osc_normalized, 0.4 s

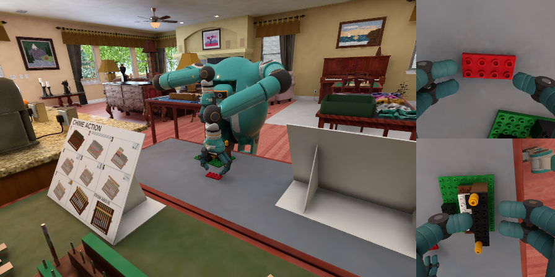R 339 42 163, 0 0 -100, -99 15 0, 25, tips 0 -22 129, 12 20 131, -12 20 131. L 546 198 29, -1 -1 -100, 2 -100 1, 55, tips 0 37 134, 12 -35 135, -12 -35 135. Base. Camera 1183 609 436, -78 -53 -33, -55 83 -4

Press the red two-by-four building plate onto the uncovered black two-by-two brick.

[0.000, 0.000, 0.000, 0.000, 0.000, 0.000, 0.61, 0.000, 0.000, 0.000, 0.000, 0.000, 0.000, 0.000, 0.000, 0.000, 0.000, -0.003, -0.133, -0.001, -0.001, 0.014, 0.12, 0.000, 0.000, 0.000, 0.000, 0.000, 0.000, 0.000, 0.000, 0.000, 0.000, 0.000, 0.000]
